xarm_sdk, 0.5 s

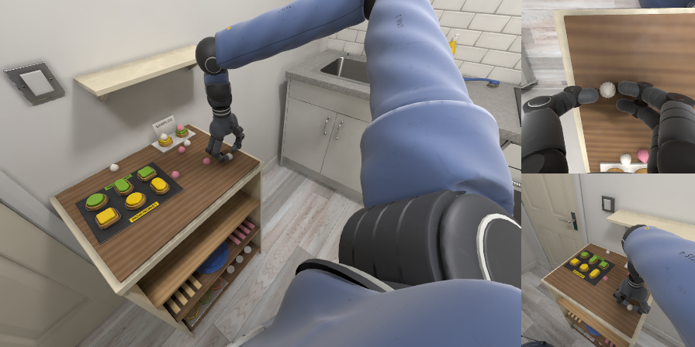R 684 -364 30, 0 -1 -100, -14 99 -1, 28, tips 0 -26 159, 15 24 160, -15 24 160. Base. Camera 118 -59 562, 54 -45 -71, -64 -77 0
arm.set_servo_cartesian([684.2, -363.6, 30.0, -179.3, 0.1, -171.7])
arm.set_gripper_position(157)
arm.move_thumb(0.0, -26.4, 158.5)
arm.move_index(15.2, 24.2, 160.0)
arm.move_middle(-15.2, 24.3, 160.2)
base.move(0.0, 0.0, 0.0)

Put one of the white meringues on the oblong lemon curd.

arm.set_servo_cartesian([683.8, -363.9, 17.6, -179.3, 0.3, -171.7])
arm.set_gripper_position(69)
arm.move_thumb(0.0, -19.7, 158.7)
arm.move_index(15.2, 14.1, 160.1)
arm.move_middle(-15.2, 14.1, 160.2)
